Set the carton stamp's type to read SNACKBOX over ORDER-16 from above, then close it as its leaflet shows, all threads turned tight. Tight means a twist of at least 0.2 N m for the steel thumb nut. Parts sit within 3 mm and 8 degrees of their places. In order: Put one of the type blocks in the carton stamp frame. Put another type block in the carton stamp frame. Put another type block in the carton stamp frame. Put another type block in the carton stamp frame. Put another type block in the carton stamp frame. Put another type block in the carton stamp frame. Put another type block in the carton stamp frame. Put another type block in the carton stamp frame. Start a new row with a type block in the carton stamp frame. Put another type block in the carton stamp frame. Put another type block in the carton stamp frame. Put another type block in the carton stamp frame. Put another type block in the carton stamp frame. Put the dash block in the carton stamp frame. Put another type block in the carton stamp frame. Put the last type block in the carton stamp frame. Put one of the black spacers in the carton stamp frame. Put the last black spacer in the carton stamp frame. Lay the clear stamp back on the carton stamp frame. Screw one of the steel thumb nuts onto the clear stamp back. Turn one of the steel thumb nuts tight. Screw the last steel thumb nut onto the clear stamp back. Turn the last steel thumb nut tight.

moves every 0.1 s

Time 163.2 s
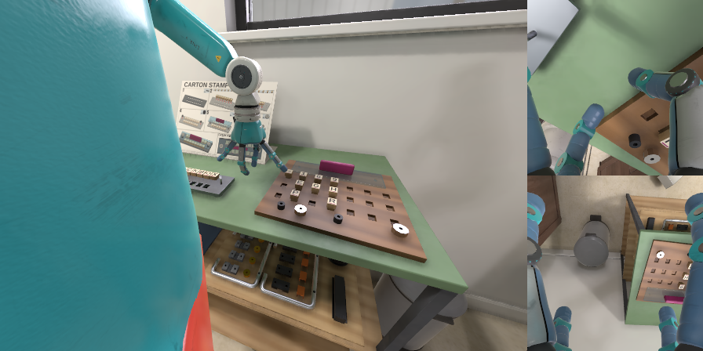C530 R595474255501600500451500587126t500427623i572500623m500572623r428500623e600451191 L495558361501600500535499594033t500524623i594500610m500477623r405500610e433461362 E560530

L556498494
L554499493i503500497r498500498
L553500493500501500500
L547503494
L534508495r497500497
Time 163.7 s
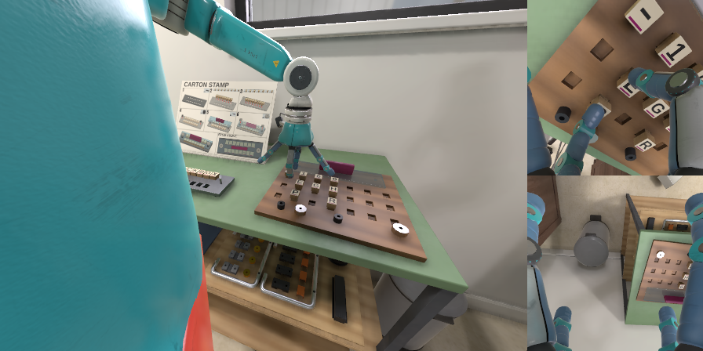C530 R595474255501600500451500587126t500427623i572500623m500572623r428500623e600451191 L522559358500600500537500593033t500524623i594500610m500477623r406500610e456471367 E560530

L518513497
L506509499
hold
L499499500
hold
L499500500
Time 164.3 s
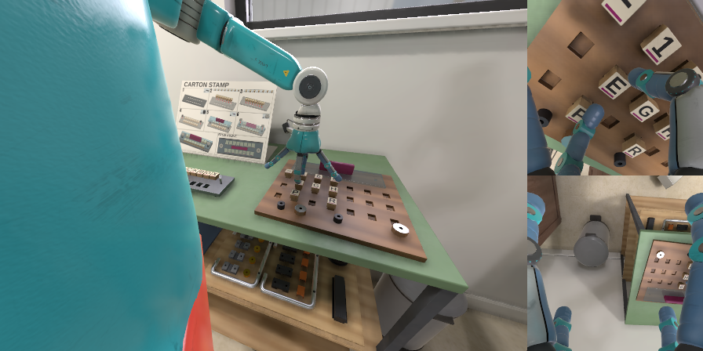C530 R595474255501600500451500587126t500427623i572500623m500572623r428500623e600451191 L525562357500600500537500593033t500524623i594500610m500477623r406500610e462475367 E560530

L499505499
L499510499
L499511499
L500509500
hold
